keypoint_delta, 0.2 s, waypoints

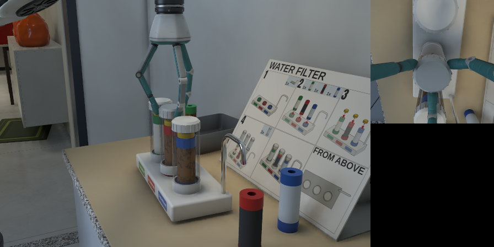R -31 222 836, 0 100 0, 99 0 -13, 49, tips 0 -31 199, 26 16 199, -26 15 199. Base. Camera 409, 0 29 96, 100 1 0

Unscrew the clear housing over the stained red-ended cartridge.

R500499499521501467480501534t500517496i478485493m522488493 B500500500
